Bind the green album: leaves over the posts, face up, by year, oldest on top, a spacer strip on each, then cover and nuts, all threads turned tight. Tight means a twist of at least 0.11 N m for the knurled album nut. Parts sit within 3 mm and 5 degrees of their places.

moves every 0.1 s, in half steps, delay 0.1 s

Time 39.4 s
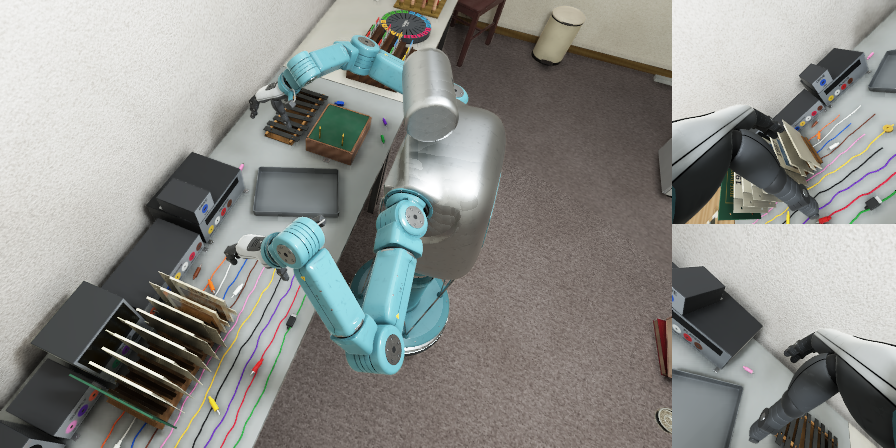C556 R461706476500600500407500538096t515488623i521606624m504606625e528680522 L469693346500600500592500462096t515512623i521394624m504394625e529696304

hold
R500502500 L500502500
Re502498499 Le506496499
Le511490499
Re507488501 Le518484495
R500504500e507486501 L500502500e521480493
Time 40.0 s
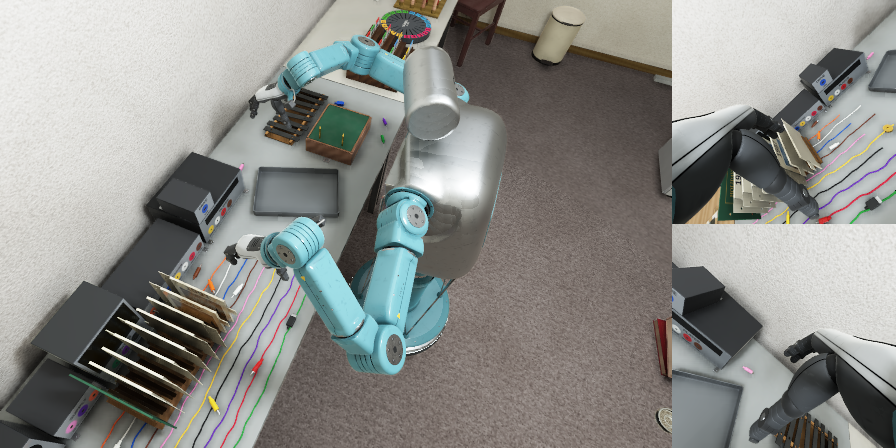C556 R461706476500600500407500538096t515488623i521606624m504606625e529679522 L469693346500600500592500462096t515512623i521394624m504394625e530695303

Re509486500 Le521476493
Re511484499 Le524474494
Re512480498 Le527468492
Re512478498 Le529464491
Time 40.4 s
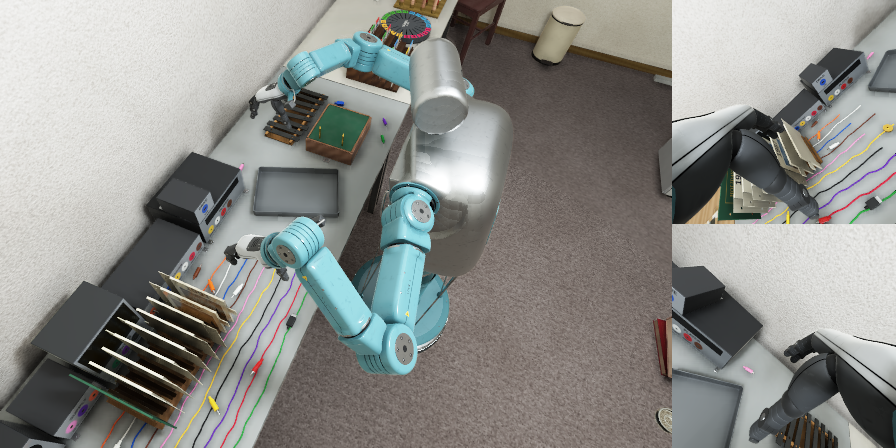C556 R461706476500600500407500538096t515488623i521606624m504606625e531676522 L468694346500600500592500462096t515512623i521394624m504394625e535690302

Re512478498 Le527464492
Re510480497 Le524466494
Re510482497 Le522468495
R500500500e510482497 Le519470494
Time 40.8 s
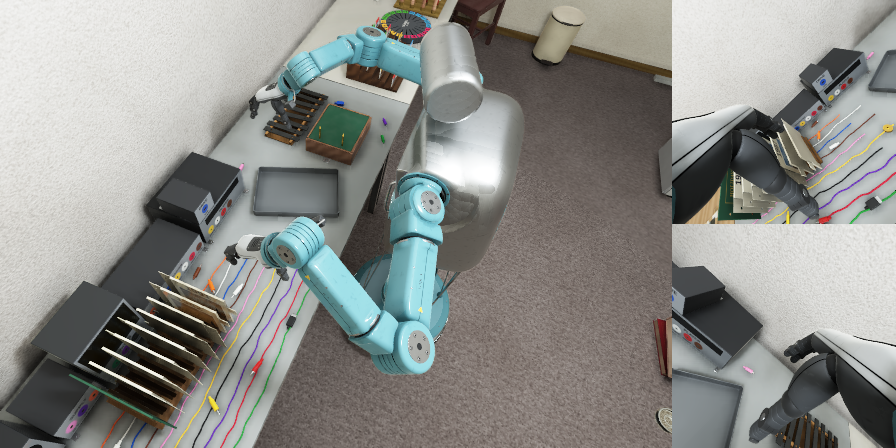C556 R461706476500600500407500538096t515488623i521606624m504606625e533671521 L469694346500600500592500462096t515512623i521394624m504394625e540683300

Re508480498 L500498500e516472496
R500500500e506486499 Le514476497
Re505490497 Le510482497
R500498500 L500498500
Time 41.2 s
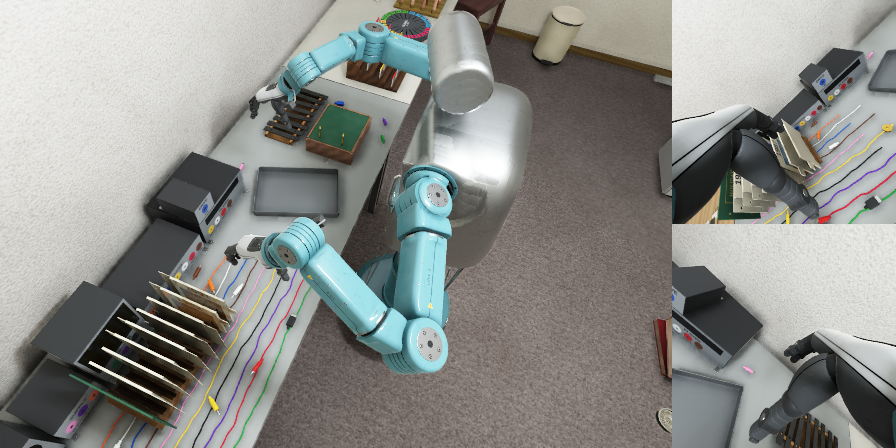C556 R461707476500600500407500538096t515488623i521606624m504606625e535667520 L469694346500600500592500462096t515512623i521394624m504394625e544677299

R502498499
hold
hold
hold
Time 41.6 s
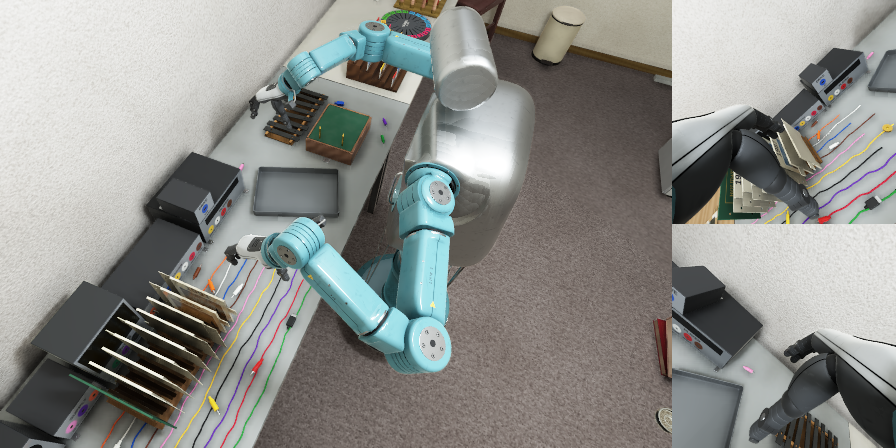C556 R461706476500600500407500538096t515488623i521606624m504606625e535667520 L469694346500600500592500462096t515512623i521394624m504394625e545676299

R500498500
hold
Ri501500500
Ri502500500m501500500
Rm502500500
Rm502500500
hold
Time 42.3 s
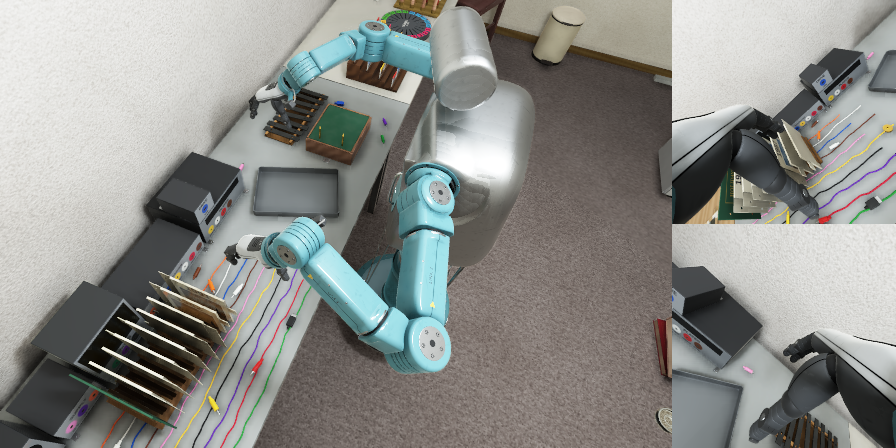C556 R461706477500600500407500538096t515488623i523605624m506606625e535667520 L469693346500600500592500462096t515512623i521394624m504394625e545676299

Ri501500500
hold
hold
hold
Li501500500
Li502500500m501500500
Lm502500500
Li502500500
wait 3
R504498503496498500500t500501500i500497501m500499500 L501504497499504503500t500499500i500503501m500501500
R508498507491496500500t500506501i500490501m500493500 L501508493498508505500t500494501i500510501m500507500
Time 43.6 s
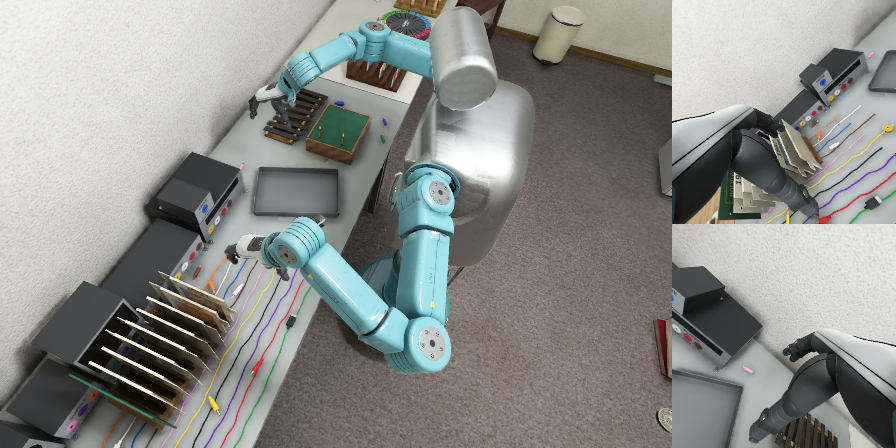C556 R461706476500600500407500538096t515488623i524605624m506606625e535667520 L469693346500600500592500462096t515512623i524395624m506394625e545676299

R515496515484494500500t500511501i500485501m500488500 L502512487497514511500t500489501i500514501m500512500e517524502
R519496519477492499500t500515501i500488500m500488500 L502518483494520515500t500485501i500512500m500512500e522536504
R524494523470490498500t500513500i500490500m500488500 L504524478493528517500t500487500i500510499m500512500e529550507
R526492527465490498500t500512500i500489500m500488500 L504528473493532520500t500488500i500511500m500512500e529556512
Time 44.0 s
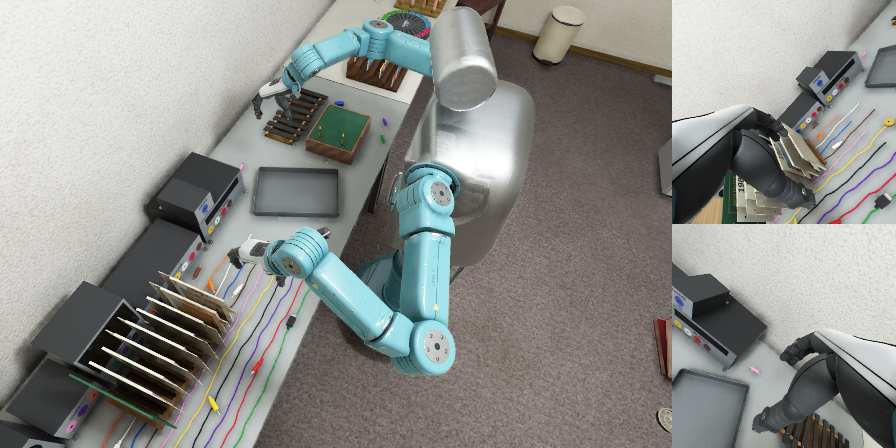C556 R464706479500599489406504534080t515498624i524591626m506596625e539669527 L469696344493600498588505453080t515502624i524408626m506404625e548680299

R530494529465488498500t500513500i500488500m500488500 L504530473492532523500t500487500i500512500m500512500e534554513
R529496528465488498500t500513500i500489500m500488500 L504532473491532521500t500487500i500513500m501512500
R529494528462488498500t500511500i500488500m500488500 L504530473491532521500t500489500i500512500m501512500
R527494529462486498500t500510500i500488500m500488500 L503530471491534521500t500490500i500512500m500512500
